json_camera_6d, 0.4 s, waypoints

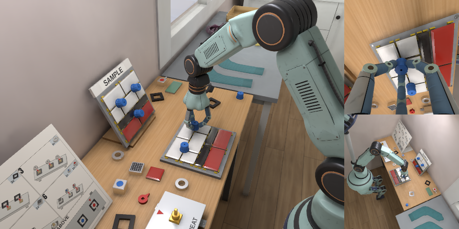R 87 35 1059, 0 80 60, 33 57 -75, 23, tips 0 -20 146, 17 9 146, -17 10 146. Base. Camera 732, -1 -79 -61
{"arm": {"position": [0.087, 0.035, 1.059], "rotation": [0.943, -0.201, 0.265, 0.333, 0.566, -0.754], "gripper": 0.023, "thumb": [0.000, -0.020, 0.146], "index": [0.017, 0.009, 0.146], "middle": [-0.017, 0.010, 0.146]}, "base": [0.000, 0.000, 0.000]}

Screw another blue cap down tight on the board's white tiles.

{"arm": {"position": [0.087, 0.043, 1.065], "rotation": [0.943, -0.202, 0.265, 0.333, 0.566, -0.754], "gripper": 0.008, "thumb": [0.000, -0.007, 0.140], "index": [0.002, 0.000, 0.138], "middle": [-0.002, 0.001, 0.137]}, "base": [0.000, 0.000, 0.000]}
